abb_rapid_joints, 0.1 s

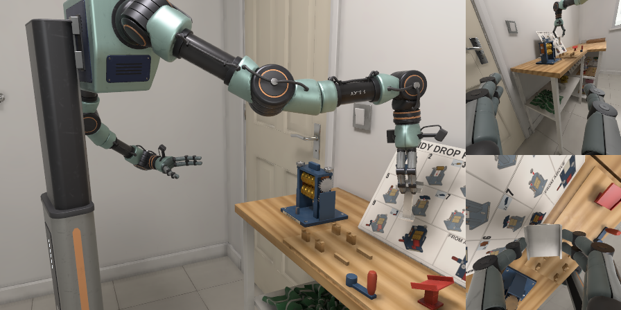R joints 44 37 46 21 -90 128, 570 -600 1044, 6 -11 -99, -89 -45 -1, 50, tips 0 -34 145, 12 34 147, -12 34 146. L joints -12 24 63 -54 79 132, 374 225 931, 44 -90 -2, -88 -43 -19, 126, tips 0 75 145, 12 -74 147, -12 -74 147. Torso joints 886. Base. Camera -280 -1144 1339, 52 82 -23, 84 -54 -2
T_ROB_R: MoveAbsJ [44.4,36.8,45.8,21.4,-90.1,127.9], vmax, fine, tool0;
T_ROB_R: g_MoveTo 50.4;
T_ROB_R: Set_thumb [0.0,-33.5,145.2];
T_ROB_R: Set_index [11.5,34.0,146.5];
T_ROB_R: Set_middle [-11.5,34.0,146.2];
T_ROB_L: MoveAbsJ [-12.1,23.9,63.5,-53.7,78.8,132.2], vmax, fine, tool0;
T_ROB_L: g_MoveTo 126.1;
T_ROB_L: Set_thumb [0.0,75.1,145.4];
T_ROB_L: Set_index [11.5,-74.1,146.5];
T_ROB_L: Set_middle [-11.5,-74.1,146.5];
Set_torso [885.6];
Set_base [0.0,0.0,0.0];

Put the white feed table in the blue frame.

T_ROB_R: MoveAbsJ [44.8,31.4,50.0,18.4,-92.0,122.3], vmax, fine, tool0;
T_ROB_R: g_MoveTo 35.2;
T_ROB_R: Set_thumb [0.0,-15.1,141.0];
T_ROB_R: Set_index [11.5,18.2,143.5];
T_ROB_R: Set_middle [-11.5,19.3,143.2];
T_ROB_L: MoveAbsJ [-12.2,24.0,63.5,-53.6,78.8,132.2], vmax, fine, tool0;
Set_base [0.0,-0.2,0.0];
